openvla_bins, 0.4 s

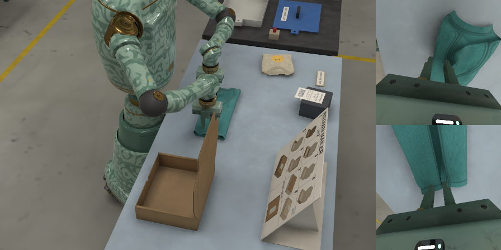R 78 5 1992, 2 75 66, 97 15 -20, 21. L 96 -144 2165, 2 75 66, 97 15 -20, 27. Base. Camera 1366, -1 -75 -66

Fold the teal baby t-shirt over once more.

125 119 109 128 128 128 71 128 104 123 128 128 128 74 128 128 128
